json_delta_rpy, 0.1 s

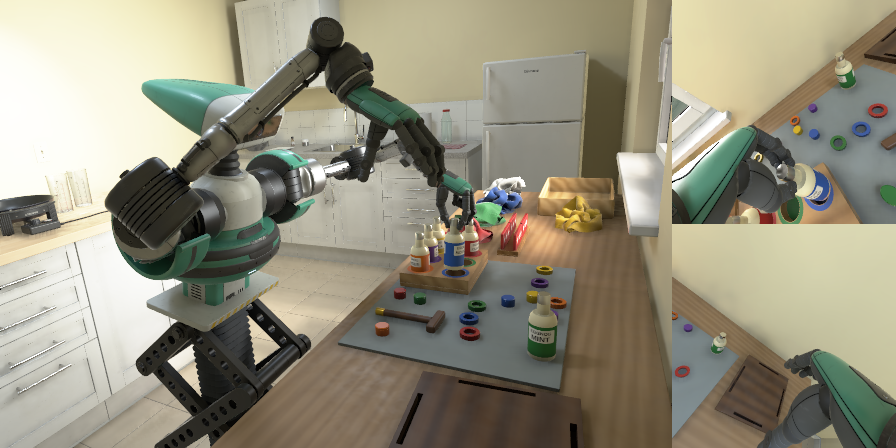R 534 -141 381, -1 0 -100, 100 0 -1, 96, tips 15 -12 123, 21 106 124, 4 106 125, -13 107 122, -28 104 102. L 505 292 180, 1 -1 -100, -100 0 -1, 13, tips 14 -30 124, 25 -59 125, 6 -57 125, -10 -43 56, -22 -41 51. Base. Camera 789 -793 509, -48 84 -27, 88 47 -8

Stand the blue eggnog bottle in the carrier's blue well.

{"left": {"position": {"x": 0.6, "y": 1.0, "z": -0.7}, "grip": 0.01}}
